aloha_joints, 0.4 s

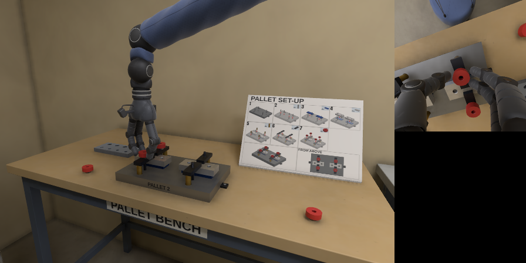R joints 90 54 -112 126 -72 -13 109, 559 -289 960, 0 0 -100, 63 78 0, 40, tips 0 -32 177, 15 31 178, -15 30 178. Torso joints 869. Base. Camera -187 -543 1239, 96 10 -26, 10 -99 1
[1.562, 0.943, -1.954, 2.195, -1.252, -0.233, 1.897, 0.26, 0.000, -0.032, 0.177, 0.015, 0.031, 0.178, -0.015, 0.030, 0.178, 0.869, 0.000, 0.000, 0.000]

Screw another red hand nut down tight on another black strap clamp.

[1.572, 0.942, -1.965, 2.195, -1.245, -0.234, 1.099, 0.26, 0.000, -0.032, 0.177, 0.015, 0.031, 0.178, -0.015, 0.030, 0.178, 0.869, 0.000, 0.000, 0.000]
